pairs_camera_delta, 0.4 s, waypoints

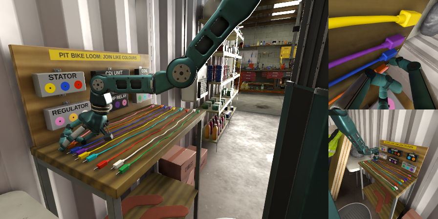R -326 124 551, -68 71 -17, -53 -64 -56, 37, tips 0 30 106, 22 12 153, -22 13 153. Base. Camera 267, -2 -96 -27

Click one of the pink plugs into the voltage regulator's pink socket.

position x=+3 y=-4 z=+18 rotation rx=-1.5 ry=-16.4 rz=-9.8 grip=-1 thumb thumb_x=+0 thumb_y=+0 thumb_z=-1 index index_x=+0 index_y=+0 index_z=+0 middle middle_x=+0 middle_y=+0 middle_z=+0
